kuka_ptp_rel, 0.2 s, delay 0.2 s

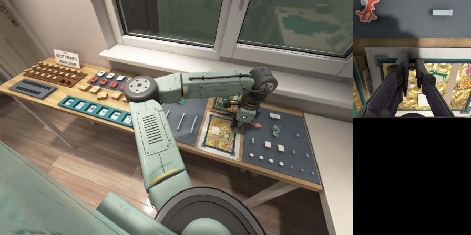R joints -54 92 87 114 -93 -93 21, 674 -21 20, 0 0 -100, -99 -15 0, 10. Torso joints 572. Base. Camera 224 36 543, 56 30 -77, 46 -89 0

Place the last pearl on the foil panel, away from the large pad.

PTP_REL {A1 -0.01, A2 0.14, A3 -0.23, A4 -0.02, A5 -0.22, A6 -0.16, A7 0.02}
GRIP(16.2)
